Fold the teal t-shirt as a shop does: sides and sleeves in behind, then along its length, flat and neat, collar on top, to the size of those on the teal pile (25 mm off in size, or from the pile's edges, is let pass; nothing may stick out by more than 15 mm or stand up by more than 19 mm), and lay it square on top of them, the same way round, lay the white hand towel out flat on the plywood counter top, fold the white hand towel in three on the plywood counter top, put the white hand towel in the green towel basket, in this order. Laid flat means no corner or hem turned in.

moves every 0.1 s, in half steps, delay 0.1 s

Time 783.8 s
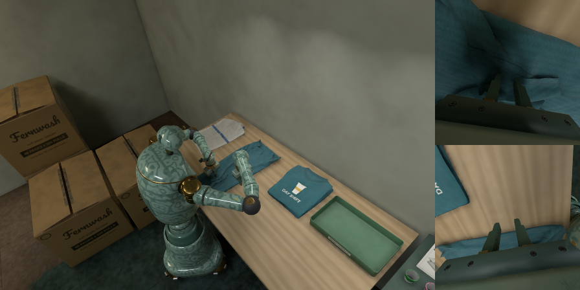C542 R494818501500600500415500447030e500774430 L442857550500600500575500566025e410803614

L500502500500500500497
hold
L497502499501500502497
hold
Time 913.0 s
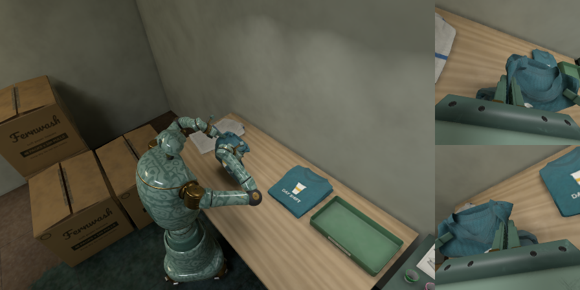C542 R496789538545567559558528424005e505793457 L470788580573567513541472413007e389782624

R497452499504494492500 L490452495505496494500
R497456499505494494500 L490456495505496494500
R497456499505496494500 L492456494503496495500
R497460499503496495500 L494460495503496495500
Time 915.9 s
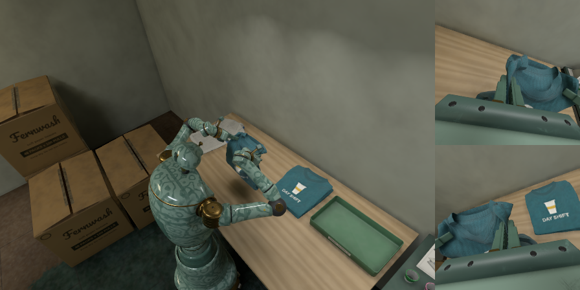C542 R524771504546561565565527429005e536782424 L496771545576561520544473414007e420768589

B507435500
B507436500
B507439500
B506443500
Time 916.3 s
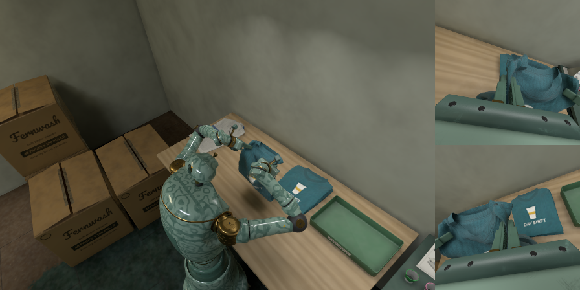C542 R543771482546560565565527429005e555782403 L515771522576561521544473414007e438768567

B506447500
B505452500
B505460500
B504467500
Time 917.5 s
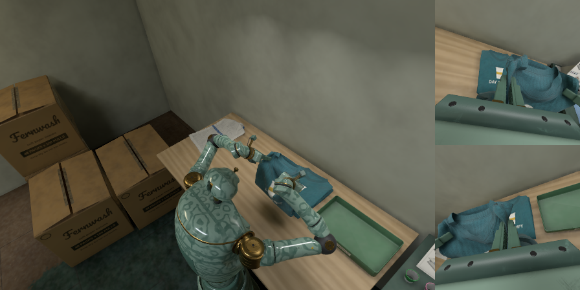C542 R562771459546561565565527429005e573782380 L533771500576561521544473414007e457768545

hold
hold
hold
hold
R509500508 L509500508
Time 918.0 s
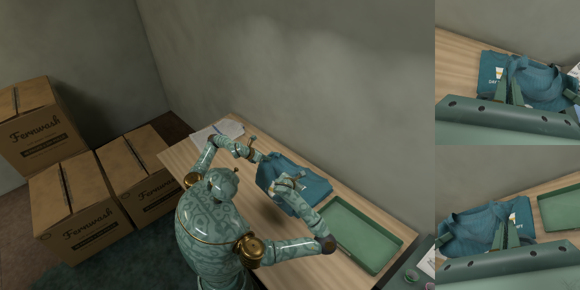C542 R562771460546561565565527429005e573782380 L533771500576561520544473414007e457768545

R520502517 L517502516500498500500
R526504523500498500500 L523506520
R527506525 L524506524502498499500
R529508525501498497500 L524508524
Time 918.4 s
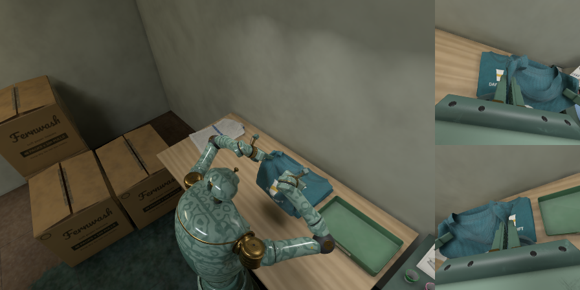C542 R567772464545561565565527429005e572787384 L538772505576561522545474415007e458771545

R527512525e488536523 L524512522499498498500
R525514521500498500500e489534520 L522516518499498498500
R520516517500498500500 L520518517502498499500
R517522514 L516522512
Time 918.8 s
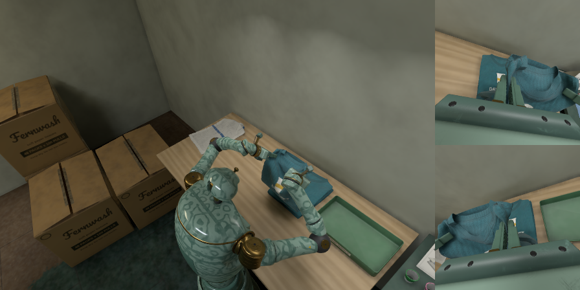C542 R573776469544561566566527430005e570794388 L544775509576561523546474415007e459776545

R514524510 L513524509
R511526507 L511526507
R508526506 L508528506
R505524503 L505524503
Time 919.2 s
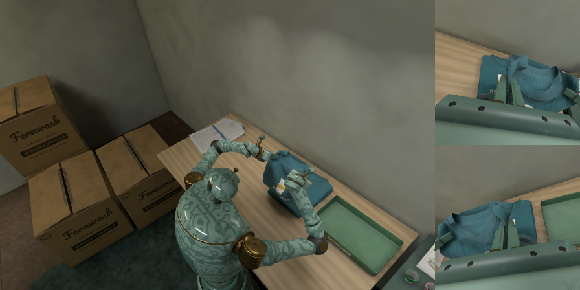C542 R576782471545561566567527430005e568800388 L546781511576561523546474415007e459781544

R500520500 L501520502
R499512498 L500510500
hold
hold
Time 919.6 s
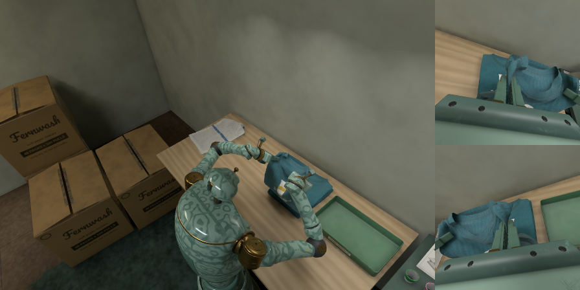C542 R576785472545561566567527430005e568803387 L547784512576561523546474415007e459783544

R498498501
hold
hold
hold
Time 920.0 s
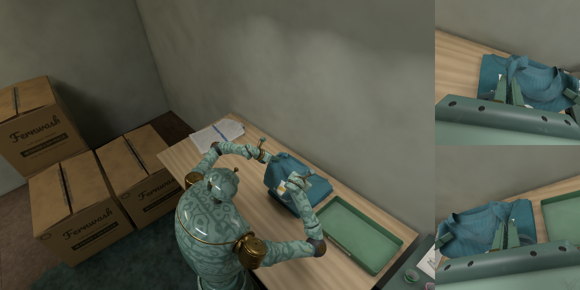C542 R576785472545561566567527430005e568803387 L547784512576561523546474415007e459783544

hold
hold
hold
hold
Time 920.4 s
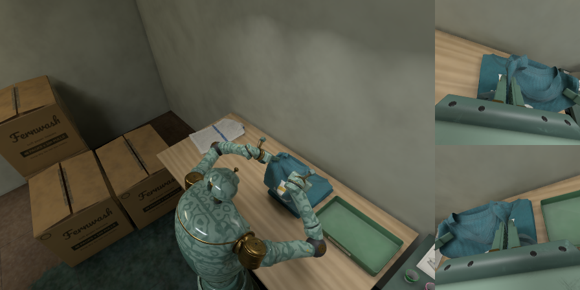C542 R576785472545561566567527430005e568803387 L547784512576561523546474415007e459783544

hold
hold
R505504503 L504506505
R513512507 L511512509498500501500
R516516512498500501500e490516509 L516516512
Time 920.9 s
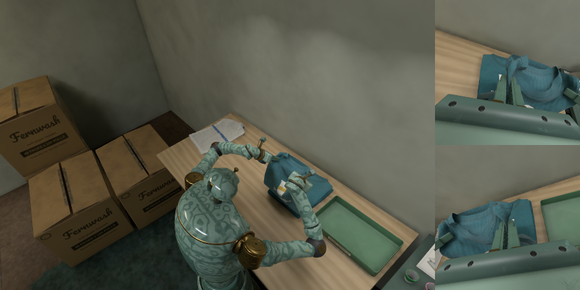C542 R578786473544561566567527430005e567804387 L548786513576561523546473416007e459784544

R517516514499500503500 L517518514499498503500
R519520515 L519520515
R524522516500500500500 L522522516499500503500
R525526520498500501500 L524528518
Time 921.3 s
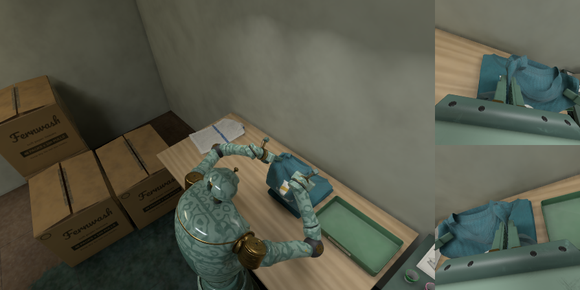C542 R583791476544562565566527430005e565807389 L553790516575563522547473416007e460787543

R525530521499500503500 L525530520499500503500
R527530521499500503500 L527530521497500503500
R529530520499500503500 L529532520
R529532520499500503500 L530532522498498501500e509526489
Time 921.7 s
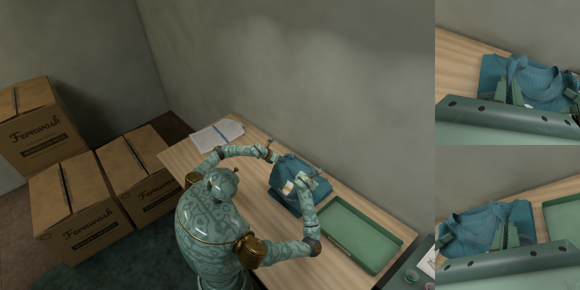C542 R589798481542564564565527429005e564809391 L560798521574564521548473416007e461792542

R529534520499502503500 L528534523497498503500
R529536520499502503500 L527536521
R527536521499502503500 L527536521499498503500
R525534521 L527534519
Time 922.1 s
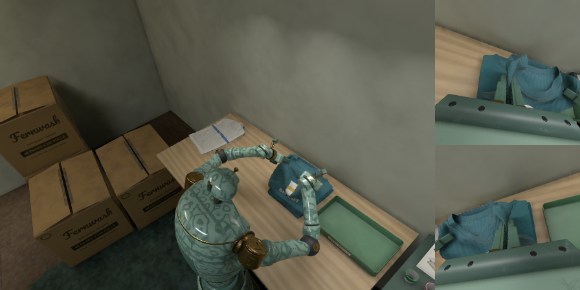C542 R596806486541567562564528428005e562811393 L566806526572567521549472418007e464796539

R525532520501500502500 L525532520498498501500
R524528516499500503500 L522530518498498501500
R521526514499502503500 L521526514499498503500
R517522514 L517522514
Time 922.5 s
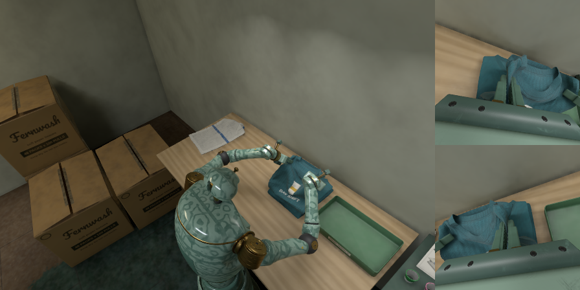C542 R601813490540568561563528427005e561811396 L572813530570568520551472419007e467798537

R514520510 L514518510498500501500
R508510504500500500500 L508512506
R502502499
Re495504506 L497498499
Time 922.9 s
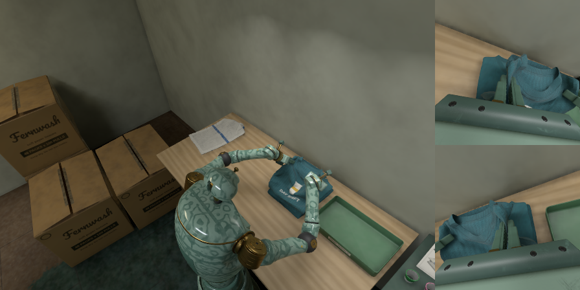C542 R604816492540568561562528427005e561811397 L574816532570568520551471419007e468799536

hold
R498498501
hold
hold
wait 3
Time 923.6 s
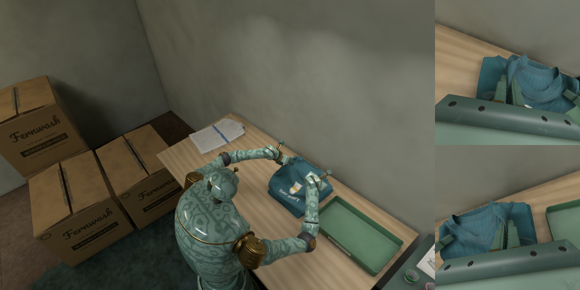C542 R604816492540568561562528427005e560812397 L574816532570568520551471419007e468799536

hold
R494490495 L494490495
R489484491 L489484491502500499500
R486480488 L484480488
R484478488501498497500 L484478488501500497500
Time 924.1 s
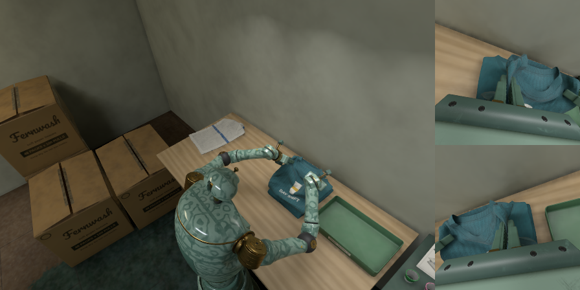C542 R602813490541568561562528427005e560812396 L572813530570568520551472419007e467798537

R481476487 L484476488
R481476485 L481474487
R481472485 L481470485502500499500
R479470486501498497500 L480470483
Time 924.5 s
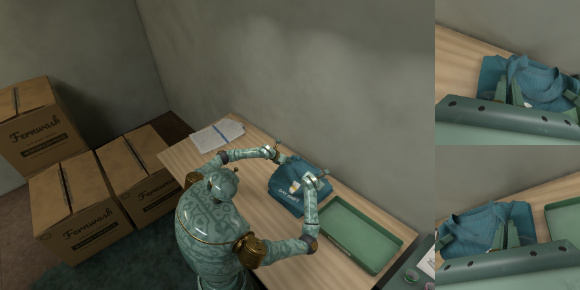C542 R598808487541567562563528428005e561811394 L568808527571567521550472418007e465796538

R478468484 L478470482501502497500
R476468482 L476468482501502497500
R475466480501500497500 L474464483502500499500
R475466480501498497500 L475464480504500499500
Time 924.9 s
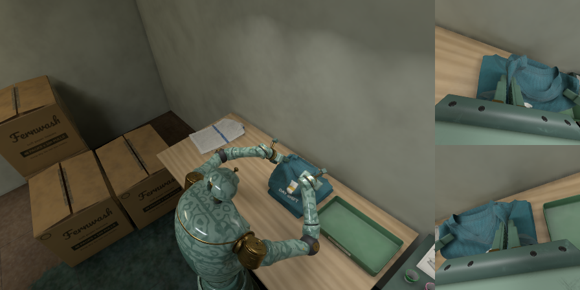C542 R593801484542565563564528429005e563810392 L563801524572566521549472417007e463793540

R473464479501498497500 L475464479503502497500
R473462479 L473462479
R470458478501500497500e508488500 L468458478501500497500
R468454477 L468456477
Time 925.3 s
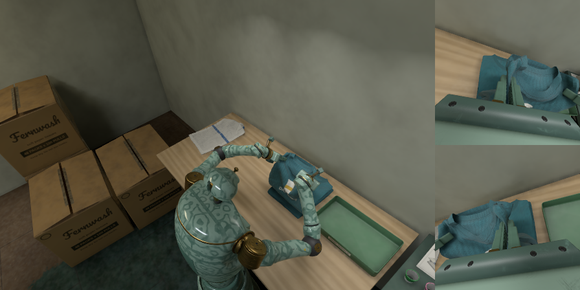C542 R586793479543564564565527429005e564807391 L557792519574563522548473417007e461789542

R465454475501498497500 L467452475502500499500
R465452475 L465452475501500497500
R468458477501500497500 L468458477501500497500
R471464480501500497500 L473464479501500497500
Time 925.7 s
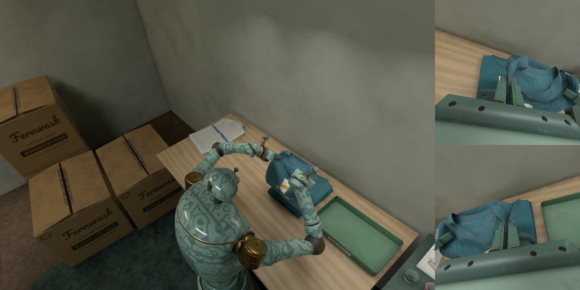C542 R579783474544562565566527430005e567802390 L550783514575562523547473416007e460783544

R479476486501500497500 L481474485501500497500
R486486490501500497500 L486486490502500499500
R491494492 L489496493502500499500
R494502495 L494504495
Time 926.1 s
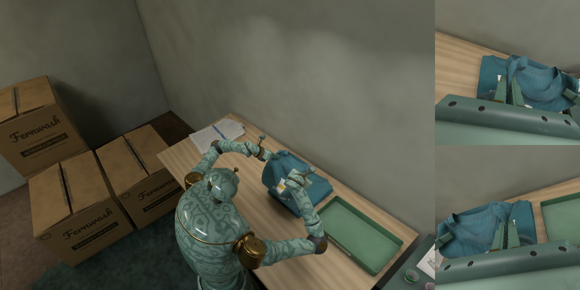C542 R576780471545561565566526430005e569799388 L546779511576560523547474416007e460780544

R495510497e494514500 L497510497
R495514497 L495512497
R495516497 L495516497
R497518497 L497520497
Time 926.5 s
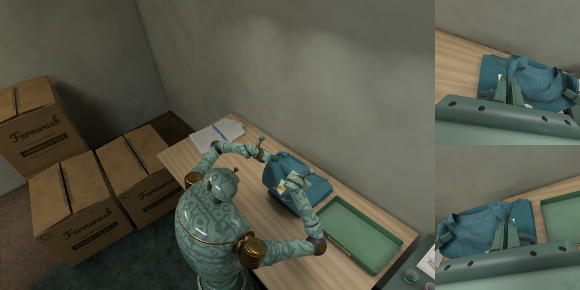C542 R575783471545561565566526430005e568802388 L545782511576560523547474416007e459782544

R497520499 L497520499
R497522499 L497522499
R497522499 L497522499
R499520498 L497520499
